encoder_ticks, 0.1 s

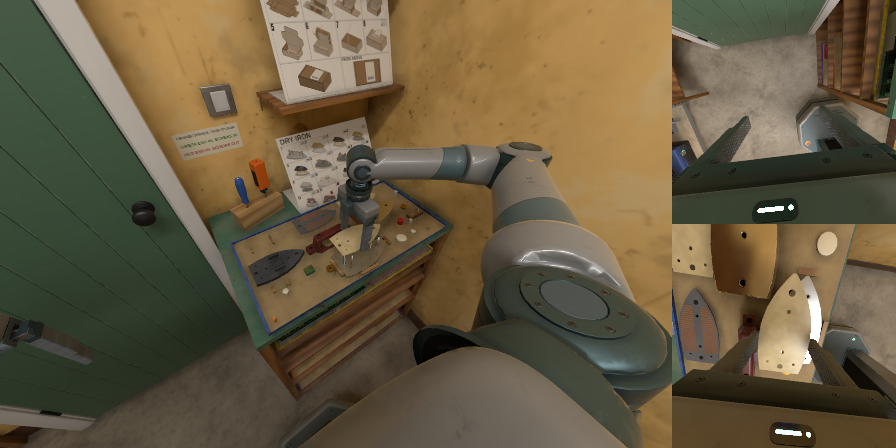R joints 75 67 -81 123 81 -89 -34, 488 -364 93, 2 0 -100, -100 1 -2, 93. L joints 74 63 -71 122 87 -98 57, 496 345 143, 0 0 -100, 0 -100 0, 128. Torso joints 732. Base. Head -34 44. Camera 122 -46 621, 59 -40 -70, -56 -83 0
2899,2812,1132,3447,2973,1039,1661,93,2894,2768,1240,3436,3034,935,2701,128,732,0,0,2048,1659,2552

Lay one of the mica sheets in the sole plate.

2887,2829,1128,3481,2980,1036,1674,88,2895,2767,1240,3434,3034,935,2700,128,732,0,0,2048,1659,2552
